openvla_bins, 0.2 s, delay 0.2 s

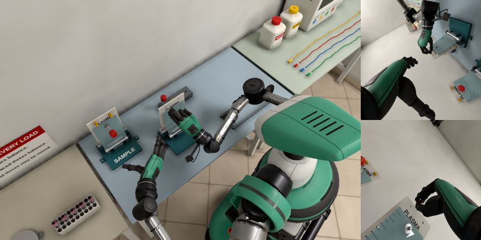R -35 -30 1162, -60 -61 53, -38 -37 -85, 3, tips 14 37 124, 23 53 125, 5 58 125, -10 43 56, -22 42 51. L -136 116 962, -60 -50 63, -78 54 -31, 96, tips 15 27 114, 21 -121 115, 4 -122 115, -13 -122 112, -28 -117 92. Base. Camera 1201, -3 -53 -85

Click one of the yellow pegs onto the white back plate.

127 128 130 129 127 128 0 128 125 129 128 130 129 128 128 128 128 128 128 128 128 128 128 128 128 128 128 128 255 128 128 128 128 128 128 128 128 128 128 128 128 128 128 128 128 128 128
